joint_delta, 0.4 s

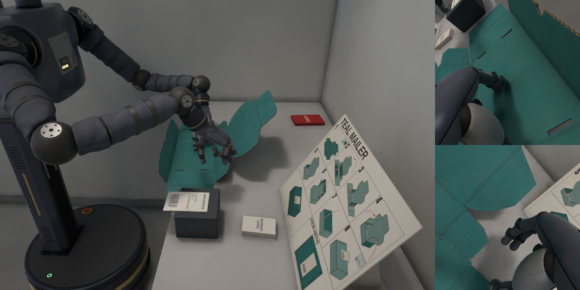R joints 57 43 -61 92 50 -67 31, 612 -216 859, -8 -2 -100, 97 21 -8, 49, tips 15 15 124, 23 79 125, 6 79 125, -10 40 66, -21 39 59. L joints 36 18 -36 78 67 -77 -59, 533 64 765, 2 -4 -100, -4 100 -4, 96, tips 15 12 123, 24 -106 124, 7 -106 125, -10 -40 66, -21 -39 60. Torso joints 670. Base. Camera 663 -1011 1380, -4 86 -51, 100 4 -1

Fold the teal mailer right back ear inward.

R467447484402478577452499t500500500i500500500m500499500r500500500l501500500 L497497498483500504490493t500491503i500500500m500506502r500500500l501500500 B500500500
